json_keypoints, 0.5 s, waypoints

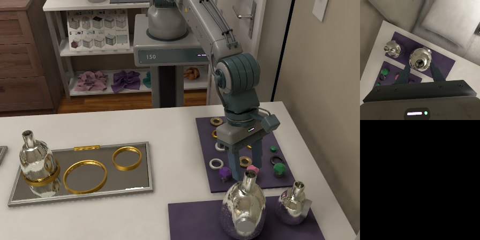R 794 144 200, 25 15 -96, 52 -85 0, 52. Base. Camera 1304 -46 769, -77 6 -63, 7 100 0
{"arm": {"points": [764.2, 126.1, 314.9, 774.9, 175.3, 200.1, 812.6, 113.6, 199.9]}, "base": [0.0, 0.0, 0.000]}

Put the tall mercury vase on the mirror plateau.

{"arm": {"points": [773.3, 131.3, 296.1, 784.2, 180.4, 181.3, 822.0, 118.6, 181.3]}}
